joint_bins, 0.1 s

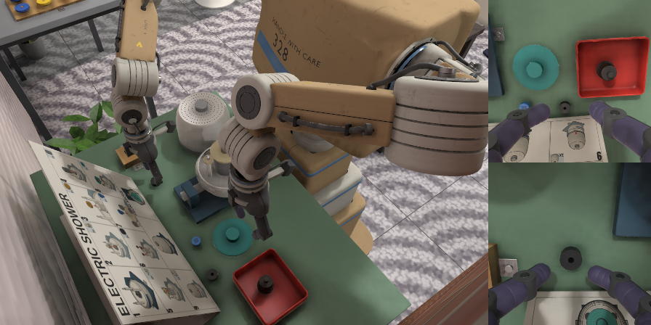R joints 103 -2 -126 71 -58 22 76, 450 -109 48, 0 0 -100, 1 100 0, 33, tips 0 -25 146, 0 24 147. L joints 129 23 -121 111 -64 26 85, 371 202 186, 0 0 -100, 1 100 0, 34, tips 0 26 146, 0 -25 146. Torso joints 462. Base. Camera 565 477 831, -33 -49 -80, -83 56 0

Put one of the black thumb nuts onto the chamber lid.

127 128 128 127 128 127 128 67 128 128 128 128 128 128 128 128 128 128 128 128 128 67 128 127 128 128 129 128 128 128 128 128
